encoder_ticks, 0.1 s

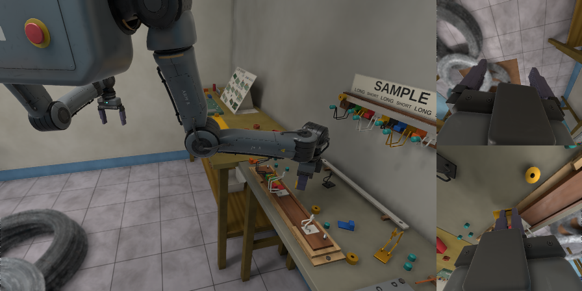R joints 8 6 83 85 -48 -91 68, 212 -639 883, 12 0 -99, -97 23 -11, 13. L joints 14 -4 7 89 -24 -104 17, 505 238 956, 0 0 -100, 0 -100 0, 94. Torso joints 593. Base. Camera -493 -440 1387, 88 13 -46, 15 -99 0
2138,2114,2997,3013,1503,1014,2819,13,2207,2003,2132,3064,1775,866,2243,94,593,0,0,2048

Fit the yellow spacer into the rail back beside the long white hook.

2125,2038,3007,3111,1609,1014,2946,0,2207,2003,2132,3064,1775,866,2243,94,593,0,0,2048
